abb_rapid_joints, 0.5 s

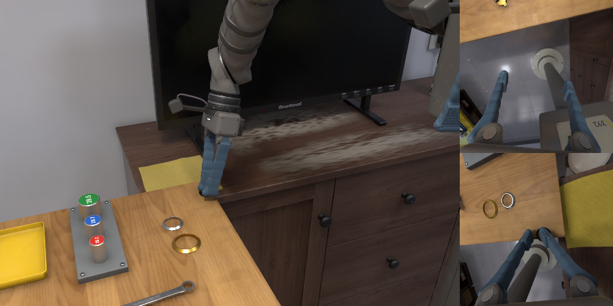R joints 116 -12 142 123 91 64 59, 453 -339 20, 29 21 -93, -8 -97 -24, 16. L joints 115 37 -82 129 -98 116 -150, 321 106 307, 0 0 -100, -43 -90 0, 124. Camera 747 386 561, -37 -78 -51, -90 43 0
T_ROB_R: MoveAbsJ [116.1,-12.3,142.5,122.6,90.5,64.1,58.7], vmax, fine, tool0;
T_ROB_R: g_MoveTo 15.7;
T_ROB_L: MoveAbsJ [115.4,37.2,-82.0,128.7,-98.4,116.4,-149.8], vmax, fine, tool0;
T_ROB_L: g_MoveTo 124.0;

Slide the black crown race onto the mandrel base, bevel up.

T_ROB_R: MoveAbsJ [116.4,-12.2,142.4,123.8,90.9,64.5,57.5], vmax, fine, tool0;
